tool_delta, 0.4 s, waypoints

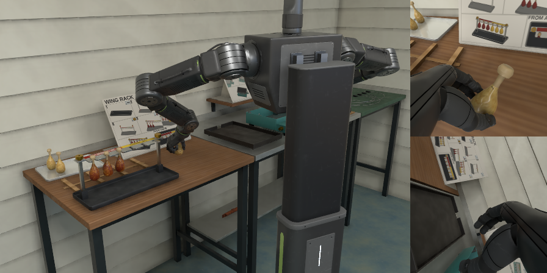R 396 474 1848, -20 82 54, -90 -37 23, 50, tips 12 8 105, 20 71 105, 5 70 105, -8 34 55, -18 33 50. L -129 604 1629, 22 86 46, 97 -18 -13, 31, tips 14 -19 106, 19 -63 107, 3 -63 107, -8 -34 56, -17 -33 50. Base. Camera 1534, -1 32 95, 100 2 0

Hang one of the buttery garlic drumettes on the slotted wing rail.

R500500500500500500499t500500500i500500500m500500500r500500499l500500500 L459538480509536487485t499486497i500505500m500507498r500500499l500500500 B500500500
